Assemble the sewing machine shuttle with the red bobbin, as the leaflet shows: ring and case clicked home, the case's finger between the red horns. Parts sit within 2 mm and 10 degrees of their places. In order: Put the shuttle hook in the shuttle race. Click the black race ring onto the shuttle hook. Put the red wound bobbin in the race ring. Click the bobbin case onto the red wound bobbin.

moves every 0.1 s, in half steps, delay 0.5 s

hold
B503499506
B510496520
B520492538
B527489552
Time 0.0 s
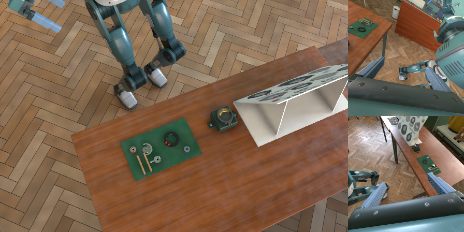C565 R430678404575566493512475404110e355689457 L545695464423554466450482585110e592712542

B529488556
B526490551
B520493539
B510496520
hold
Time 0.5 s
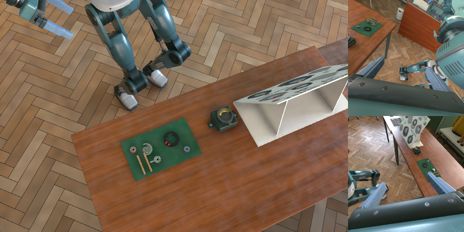C565 R444678394575566500522475406110e365689439 L553695465427555459442482579110e592712547

hold
hold
hold
hold
hold
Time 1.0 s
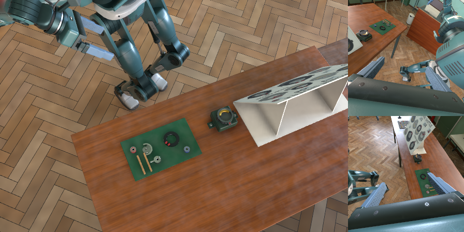C565 R463678383574566509533476409110e379689419 L563695467432554451433482572110e592712553

R507510490501500502460
R516522477502502504500
R527538459503502505500
R537550443506502508500
R542558434507504510500
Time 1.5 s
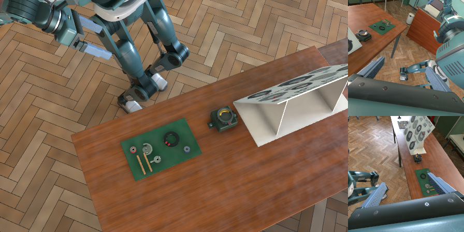C565 R462678384574566509533475409110e379689419 L562695467432554451433482572110e592712553

R545564430504504509500
R543564431504504509500
R543564431504504509500
R544568433504504509500
R541570437507504510500
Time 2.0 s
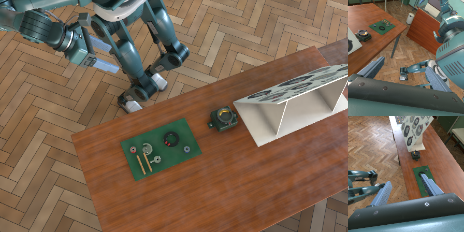C565 R470689371570570510533481407070e383687411 L562695467432554451433482572110e592712553

R538574440507504510500
R537580443504504509500
R533584447504504509500
R529586453504504509500
R522590463504504509500
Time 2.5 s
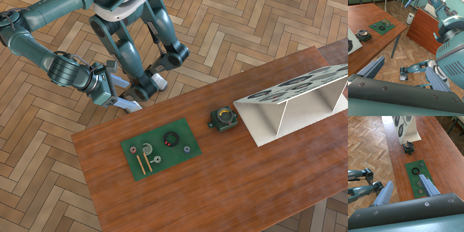C565 R482708353564576513531489406070e395688397 L562695467432555451433482572110e592712553

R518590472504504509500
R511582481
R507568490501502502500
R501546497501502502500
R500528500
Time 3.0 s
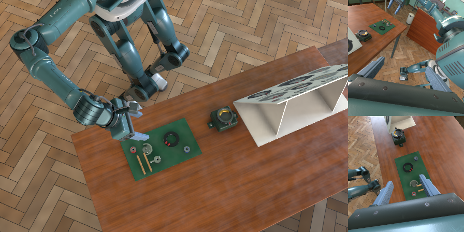C565 R490731340558580515529497404070e408694387 L562695467432555451433482572110e592712553

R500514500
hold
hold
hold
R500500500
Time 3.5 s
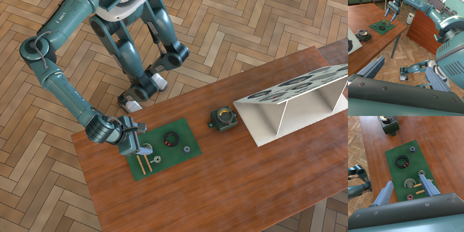C565 R492747338555582516528500404070e411697385 L562695467432554451433482572110e592712553

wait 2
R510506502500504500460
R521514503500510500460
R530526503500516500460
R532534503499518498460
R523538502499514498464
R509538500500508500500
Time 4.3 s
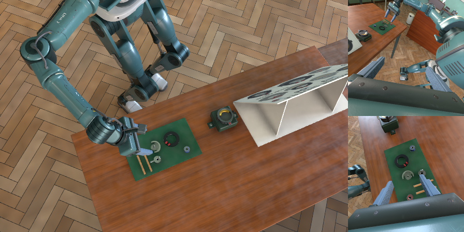C565 R492748337555582515527500404070e411697385 L562695467432554451433482572110e592712553

R502528499
R500518500
R500508500
hold
hold
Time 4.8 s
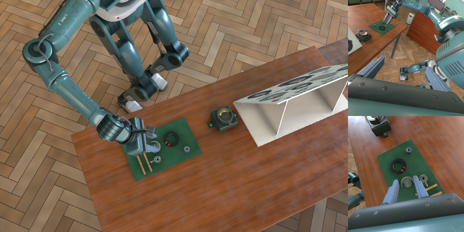C565 R499756338557582508515500401030e413699384 L562695467432554451433482572110e592712553

R500500500500500500484
hold
hold
hold
hold
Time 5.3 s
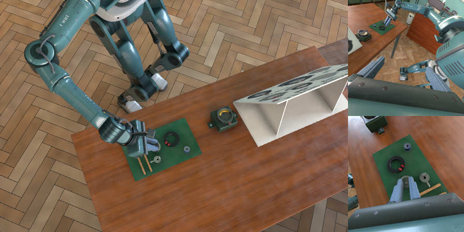C565 R499759338557582508514500401016e413700384 L562695467432554451433482572110e592712553

hold
R500486500
R500470500
R500450500500504500500
R503440501500510500500
R514440507500520500500
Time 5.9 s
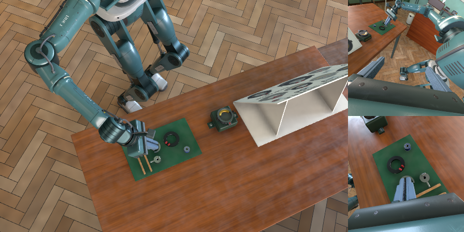C565 R499759338557582508514500401004e413700384 L562695467432554451433482572110e592712553

R526446514500528500500
R541456521500534500500
R549466524500538500500
R555478527502540499500
R555484527502540499500
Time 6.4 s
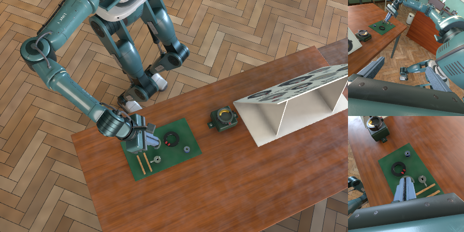C565 R500747339558582503506500400004e411697385 L562695467432554451433482572110e592712553

R556488529500538500500e534504482
R556492529500538500500
R557494531500540500500
R554496530500540500500
R556496529500540500500
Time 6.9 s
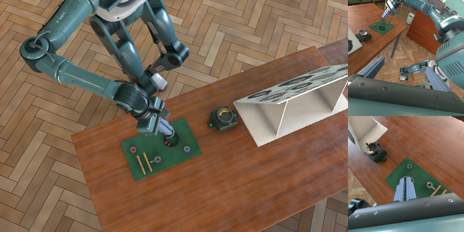C565 R513738345556581484472500404004e413697384 L562695467432555451433482572110e592712553

R556498529500540500500
R556500529500540500500
R556500529500538500500
R557500531500538500500
R557500531500540500500
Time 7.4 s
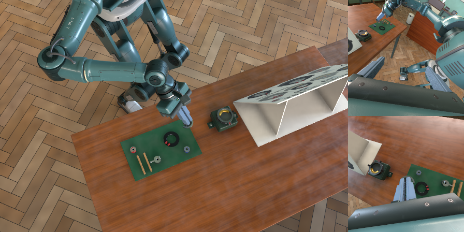C565 R528736353546581465439500420004e428700379 L562695467432555451433482572110e592712553

R555502532498540501500
R555504532498538501500
R554506530500534500500
R550508527500530500500
R536510521499520498500
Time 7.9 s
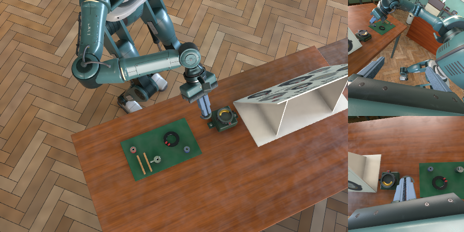C565 R544736362531582451415500448004e454704377 L562695467432555451433482572110e592712553

R521512512499508498500
R506508504500502500500
R503504501
hold
hold
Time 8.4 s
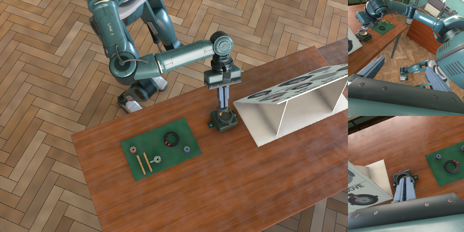C565 R557738369515581444403500474004e477706382 L562695467432555451433482572110e592712553

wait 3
R503502492
R506506484500502500500
R508518479
R509530478500502500500
R507532486
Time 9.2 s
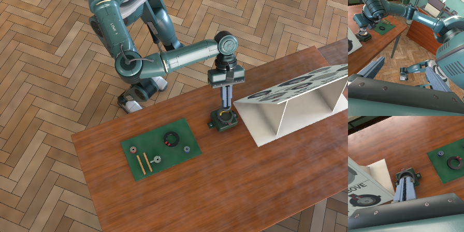C565 R558739370514581444403500475004e478706383 L562695467432554451433482572110e592712553

R503528496
R500522500
R498518501
R500514500
R500510500
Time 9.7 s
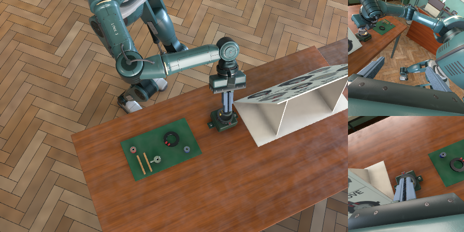C565 R560744365513582444403500477004e479708383 L562695467432554451433482572110e592712553

hold
R500502500
hold
hold
R500502500500500500510
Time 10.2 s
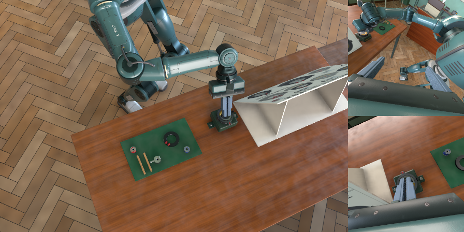C565 R560749365513581443403500477004e478710384 L562695467432554451433482572110e592712553

R500502500500500500507
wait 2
R500494500
R500482500e503482496
R492466497500502500500e495480494
R477452489e483476488
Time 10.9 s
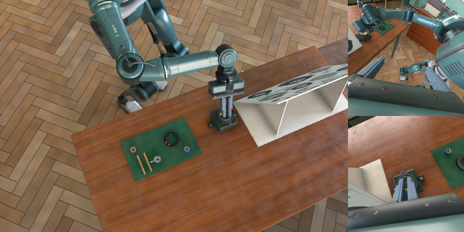C565 R560750365513581443403500477011e478710384 L562695467432554451433482572110e592712553

R452458478500506500540e460482481
R427476468500510500540
R411496460500514500540
R405506458501514502540
R408512459501516502540
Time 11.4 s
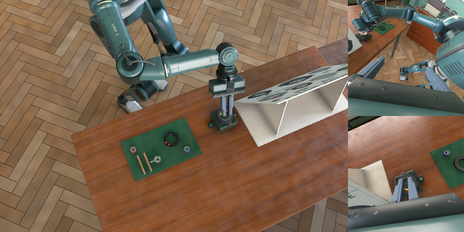C565 R559745365513581443403500477011e477707382 L562695467432554451433482572110e592712553

R410516458500516500539
R411524460500516500500
R413528461500516500500
R427532466500514500500
R444538475500512500500
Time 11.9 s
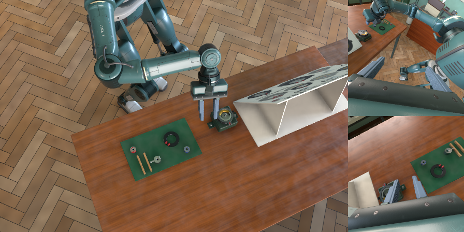C565 R537741355507581442401500488044e457706377 L562695467432554451433482572110e592712553

R466536485501510502500
R486528493
R496518497500502500500
R500508500
hold
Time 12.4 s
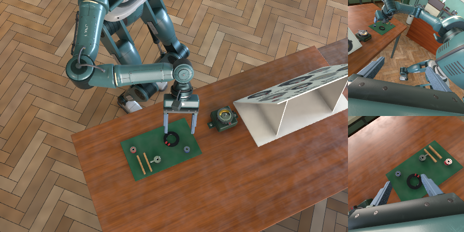C565 R515748345499581442400501502078e439707377 L562695467432554451433482572110e592712553

R500502500
hold
hold
hold
hold
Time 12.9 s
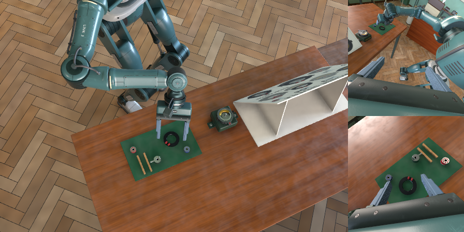C565 R512754344497581442400500505078e438708378 L562695467432554451433482572110e592712553

R502512504500500500487
R503524505500502500500
R503532505
R501532502
R500522500
R500510500
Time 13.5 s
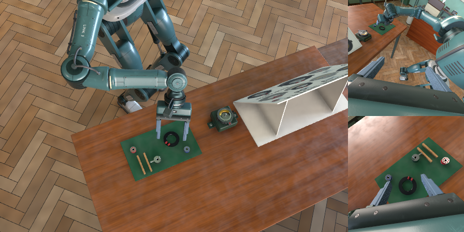C565 R512755344497581442400500505073e438708378 L562695467432554451433482572110e592712553

hold
hold
hold
R502500499500500500495
hold
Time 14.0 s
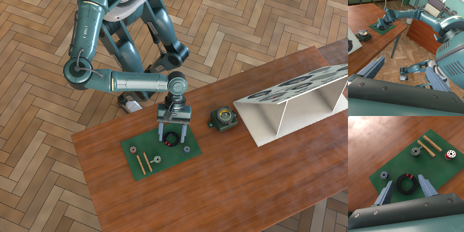C565 R512761344496581442400500506065e439710378 L562695467432554451433482572110e592712553

R500500500500500500495
hold
R500500500500500500495
hold
R500500500500500500495
R500500500500500500504
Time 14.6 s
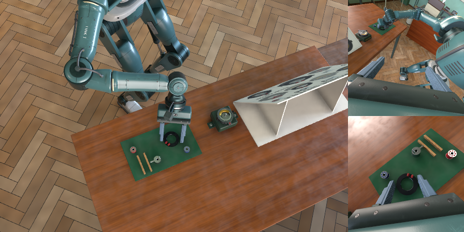C565 R513761344496581442400500506056e439710378 L562695467432554451433482572110e592712553

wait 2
R500488500500500500490
R500474500
R500456500500498500500
R503444501500494500500
R511440504500484500500
R519444509500474500500e492474497
R534454517500468500500
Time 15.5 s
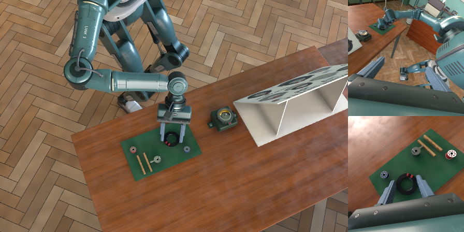C565 R513760344496581442400500506054e439710378 L562695467432554451433482572110e592712553

R543464522500464500500
R552474526500462500500
R554482525500464500500
R557488526500464500500
R557492526500464500500
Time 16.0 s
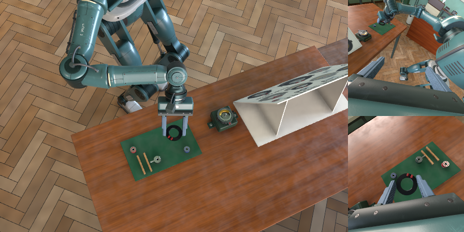C565 R516745346505581442400500492054e438704377 L562695467432554451433482572110e592711553

R557494528502464499500
R558498530502464499500
R558500530499464498500
R557500528499464498500
R556500529500464500500
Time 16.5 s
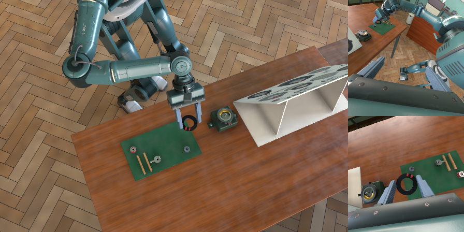C565 R530740353524581447409499458054e443704377 L562695467432554451433482572110e592712553

R556502529500464500500
R555506527500468500500
R549508525500474500500e529498502
R535510519502484499500
R518510509499492498500
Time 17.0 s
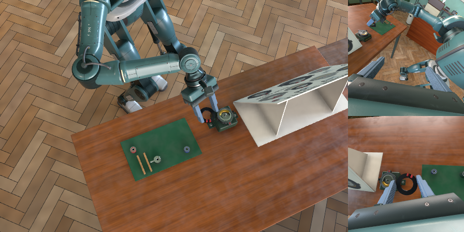C565 R546739361540581458428500430054e450705377 L562695467432555451433482572110e592711553

R506510504
R501504502500500500500
hold
hold
R500500500
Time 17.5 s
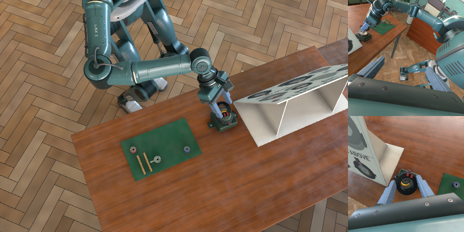C565 R558741367549582469446500416054e457706377 L562695467432554451433482572110e592712553

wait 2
R506502495
R514506491
R514518491
R510526493
R505524496
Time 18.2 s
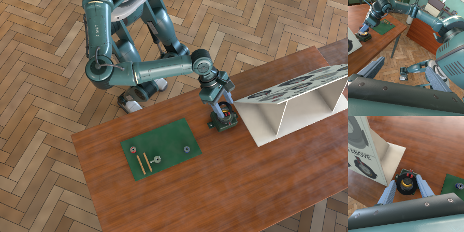C565 R559742367549581469447500416054e457706377 L562695467432554451433482572110e592712553

R502518499
R500514500
R500512500
hold
hold
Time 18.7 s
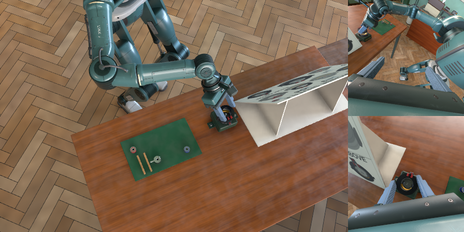C565 R561747365549581469447500415054e459708378 L562695467432554451433482572110e592712553

hold
R500510500
R500518500
R500526500
R500532500
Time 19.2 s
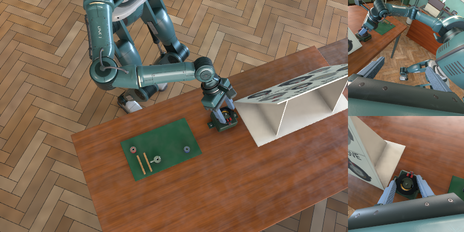C565 R561749365549581469447500416054e459709378 L562695467432554451433482572110e592712553

R500534500
hold
hold
R500518500
R500506500
R500500500
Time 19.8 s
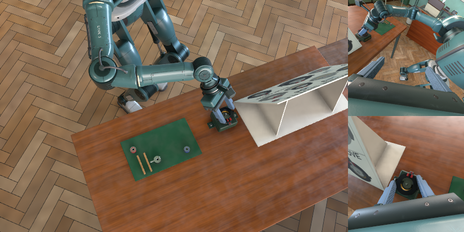C565 R561750365551580468446500416055e458710378 L562695468432554451433482572110e592712553

R500496500
hold
hold
R502496499500500500510
R500496500500500500509
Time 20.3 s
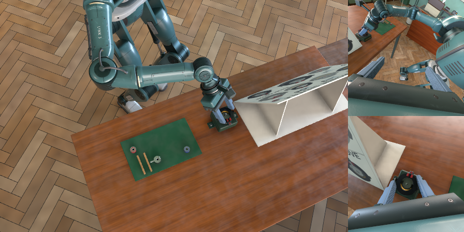C565 R561750365549581469446500416055e459709378 L562695467432554451433482572110e592712553

R500498500
hold
R500496500
R500484500
R489468496500502500500
R472456491
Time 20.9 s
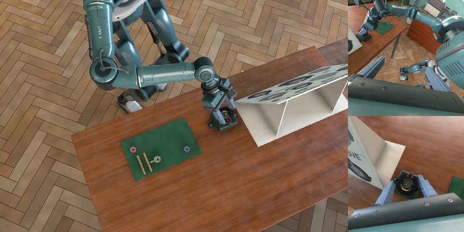C565 R561749365549581469447500415064e459709378 L562695467432554451433482572110e592712553

R449458480500504500480
R424474470500506500500
R412490464500508500500
R407500462500510500500
R408502464501510502500
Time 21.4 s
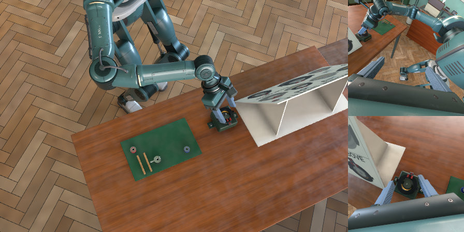C565 R560745365549581469446500416064e457707377 L562695467432554451433482572110e592712553

R405506463501510502500
R407508462500510500500
R407508462500510500500
R408508464500510500500
R408512464500510500500
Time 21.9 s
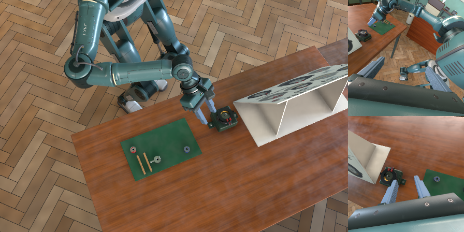C565 R538740356547581465440500420044e435703377 L562695467432554451433482572110e592712553

R408514464503512501500
R407516462503512501500
R410518463500510500500
R412522464500510500500
R424526470500510500500
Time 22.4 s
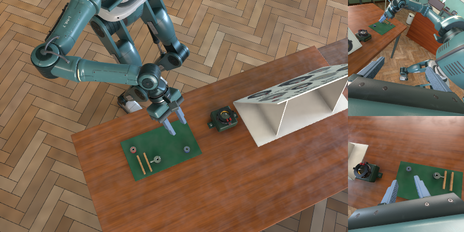C565 R513742346543581461433500426044e413697384 L562695467432554451433482572110e592712553

R438532476500508500500
R460530486500506500500
R479526492
R494518496
hold
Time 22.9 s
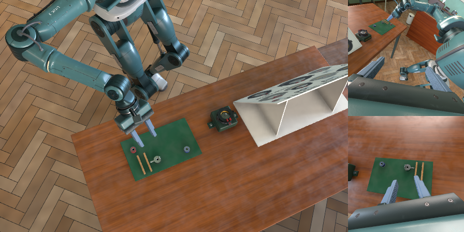C565 R488747336539582457426500433044e399689393 L562695467432554451433482572110e592712553

hold
hold
hold
hold
R500502500
